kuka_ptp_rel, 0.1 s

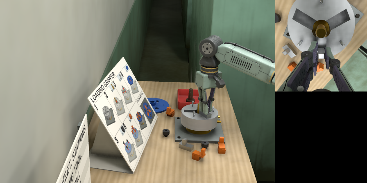R joints -97 108 71 102 -112 -104 31, 563 308 983, 0 0 -100, -67 -74 0, 13. Torso joints 586. Base. Camera 289 1679 1656, 34 -85 -40, -93 -38 0

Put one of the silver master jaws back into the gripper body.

PTP_REL {A1 -0.01, A2 -0.09, A3 0.05, A4 0.10, A5 0.08, A6 0.06, A7 -0.04}
GRIP(7.5)
